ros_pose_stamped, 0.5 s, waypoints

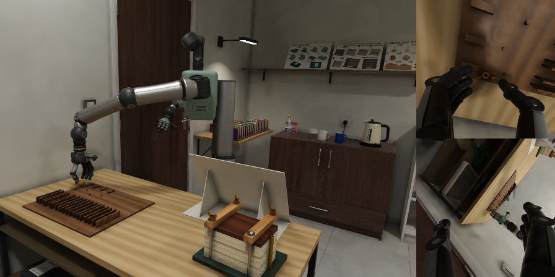R 278 -223 201, 34 76 -56, -31 65 69, 126, tips 0 -76 145, 23 74 147, 0 74 147, -23 74 147. L 668 214 57, -1 1 -100, 47 88 1, 47, tips 0 33 145, 23 -32 147, 0 -32 147, -23 -32 147. Base. Camera 270 1734 592, -16 -97 -21, -99 16 4
right_pose: {position: {x: 0.2784, y: -0.2227, z: 0.2009}, orientation: {x: -0.071, y: 0.880, z: 0.413, w: 0.226}}
right_gripper: {position: 0.1261}
right_thumb: {thumb_x: 0.0000, thumb_y: -0.0757, thumb_z: 0.1453}
right_index: {index_x: 0.0230, index_y: 0.0742, index_z: 0.1468}
right_middle: {middle_x: 0.0000, middle_y: 0.0739, middle_z: 0.1467}
right_ring: {ring_x: -0.0230, ring_y: 0.0739, ring_z: 0.1470}
left_pose: {position: {x: 0.6685, y: 0.2139, z: 0.0570}, orientation: {x: -0.244, y: -0.970, z: -0.005, w: 0.004}}
left_gripper: {position: 0.0472}
left_thumb: {thumb_x: 0.0000, thumb_y: 0.0331, thumb_z: 0.1451}
left_index: {index_x: 0.0230, index_y: -0.0317, index_z: 0.1466}
left_middle: {middle_x: 0.0000, middle_y: -0.0318, middle_z: 0.1468}
left_ring: {ring_x: -0.0230, ring_y: -0.0316, ring_z: 0.1469}
base: {forward: 0.0000, left: 0.0000, turn_left: 0.000}

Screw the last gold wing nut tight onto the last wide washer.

right_pose: {position: {x: 0.2787, y: -0.2224, z: 0.2009}, orientation: {x: -0.071, y: 0.880, z: 0.412, w: 0.226}}
right_thumb: {thumb_x: 0.0000, thumb_y: -0.0756, thumb_z: 0.1453}
right_index: {index_x: 0.0230, index_y: 0.0737, index_z: 0.1463}
right_middle: {middle_x: 0.0000, middle_y: 0.0736, middle_z: 0.1468}
right_ring: {ring_x: -0.0230, ring_y: 0.0738, ring_z: 0.1470}
left_pose: {position: {x: 0.6687, y: 0.2138, z: 0.0355}, orientation: {x: -0.247, y: -0.969, z: -0.005, w: 0.002}}
left_gripper: {position: 0.0455}
left_thumb: {thumb_x: 0.0000, thumb_y: 0.0321, thumb_z: 0.1451}
left_index: {index_x: 0.0230, index_y: -0.0307, index_z: 0.1466}
left_middle: {middle_x: 0.0000, middle_y: -0.0308, middle_z: 0.1468}
left_ring: {ring_x: -0.0230, ring_y: -0.0306, ring_z: 0.1469}
base: {forward: -0.0002, left: 0.0000, turn_left: 0.000}
